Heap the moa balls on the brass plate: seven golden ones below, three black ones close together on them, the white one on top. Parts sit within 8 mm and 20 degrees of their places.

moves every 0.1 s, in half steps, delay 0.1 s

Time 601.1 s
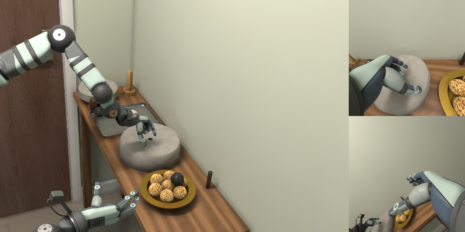C532 R477672434523495597597504478081t513490603i518589604m503590605r489590602e401632365 L492711553548584476456500410041t513497604i513424605m505464562r492466555e415624564

L439508601499484502500
L439510600499484502500
L441510600501486502500
L441510600501486502500
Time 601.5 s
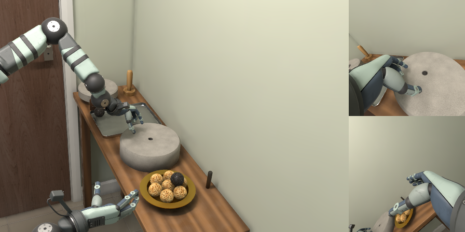C532 R477672435523495597597504478081t513490603i518589604m503590605r489590602e402632365 L480714574550585482466499406041t513497604i513424605m505464562r492466555e405625578

L439510600501484502500
L439512600502484501500
L441514600501486502500
L441516600501486502500
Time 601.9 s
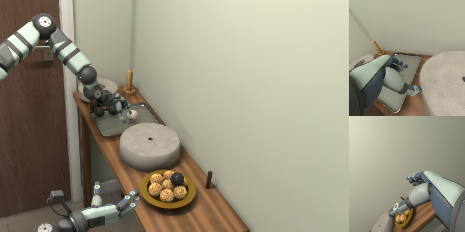C532 R477672435523495597597504478081t513490603i518589604m503590605r489590602e402632365 L468716595550586488477500403041t513497604i513424605m505464562r492466555e392627589

L441516600501486502500e435528547
L442518598500488500500e433528542
L444520599500488500500e437528534
L444520597501490502500e445530528
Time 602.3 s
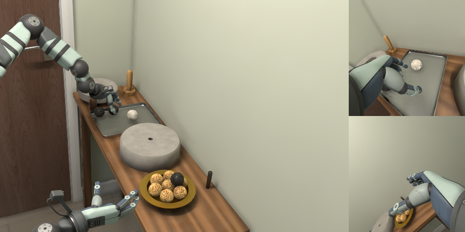C532 R477672435523495597597504478081t513490603i518589604m503590605r489590602e402632365 L456720616550586492486500401041t513497604i513424605m505464562r492466555e378632598

L447522593501490502500
L455522581500492500500
L466520565500494500500
L477518546
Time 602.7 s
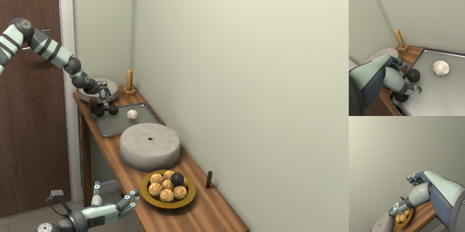C532 R477672435523495597597504478081t513490603i518589604m503590605r489590602e402632365 L447725633550587495491500400041t513497604i513424605m505464562r492466555e369638602

L486516527
L492508512
hold
hold
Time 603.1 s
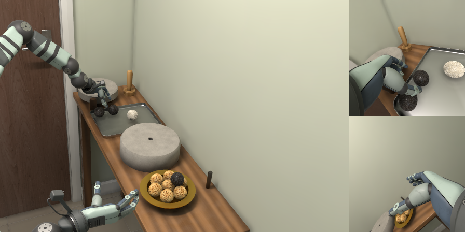C532 R477672435523495597597504477081t513490603i518589604m503590605r489590602e402632365 L446728637550587496492500400041t513497604i513424605m505464562r492466555e369639602

hold
hold
L499498498
L499498496
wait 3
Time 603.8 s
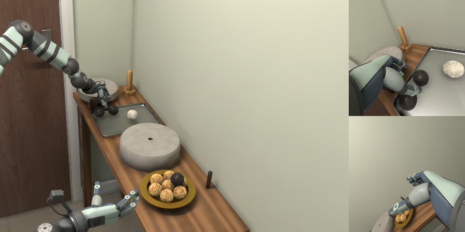C532 R477672435523495597597504477081t513490603i518589604m503590605r489590602e402632365 L446728637550587496492500400041t513497604i513424605m505464562r492466555e369639602

L511514499t500497500i500503500
L523532498t500495500i500505500
L523536498
L519528499t500496500i500505500
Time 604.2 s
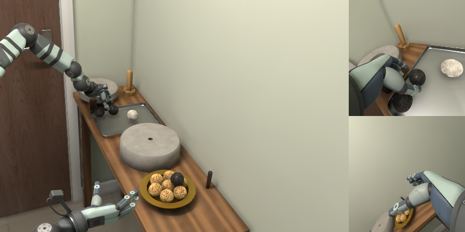C532 R477672435523495597597504477081t513490603i518589604m503590605r489590602e402632365 L450734637549587496492500400035t513493604i513429605m505464562r492466555e374643602

L511516499t500496500i500505500
L505510497i500505500
Lt500496500i500505500
L501500498t500496500i500502500
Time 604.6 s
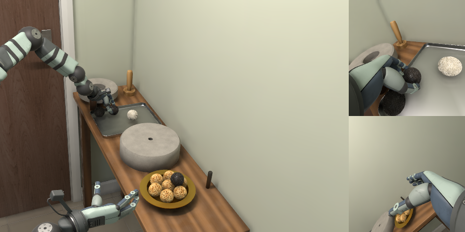C532 R477672435523495597597504477081t513490603i518589604m503590605r489590602e402632365 L452736637550587496492500400029t513490604i513433605m505464562r492466555e378644601

Lt500501500i500501500
Lt500496500i500505500m500500499r500500499
Lt500495500i500506500m500500497r500500497
Lt500494499i500506499
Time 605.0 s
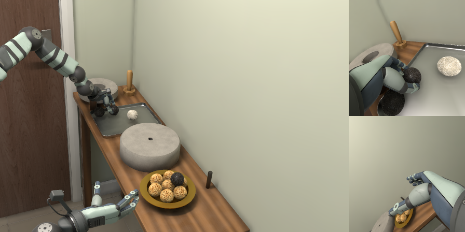C532 R477672435523495597597504477081t513490603i518589604m503590605r489590602e402632365 L452736637550587496492500400028t513489605i512434606m505463561r492466554e378644601

Lt500493499i501507499m500500497
Lm500500497r500500498
L498496499r500500498
L499482496m500500498
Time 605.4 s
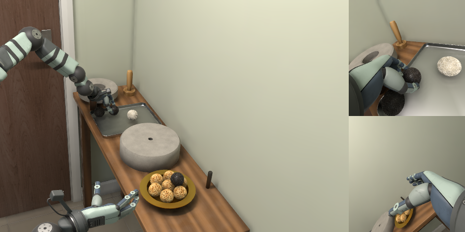C532 R477672435523495597597504477081t513490603i518589604m503590605r489590602e402632365 L452736637550587496492500400027t513489604i513435605m505463557r492466551e378644601

L501466488501502498500
L509450474r500499499
L516442457500502500500
L527440433500504500500
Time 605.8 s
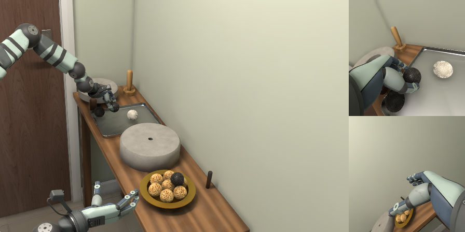C532 R477672435523495597597504477081t513490603i518589604m503590605r489590602e402632365 L454727632550586495490500400027t513489604i513435605m505463556r492465550e376640601

L533444416501506498500e521468485
L539450405501508498500
L540458401501508498500
L543464398501508498500
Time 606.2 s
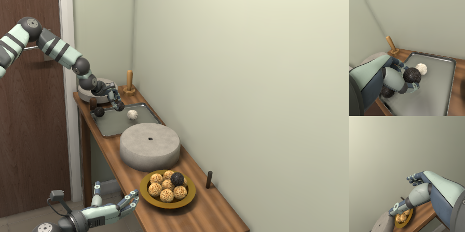C532 R477672435523495597597504477081t513490603i518589604m503590605r489590602e402632365 L462717613551586493486500401027t513489604i513435605m505463556r492465550e382632597

L543470398501508498500
L543474396498508499500
L541476395498510499500
L541478395499510498500
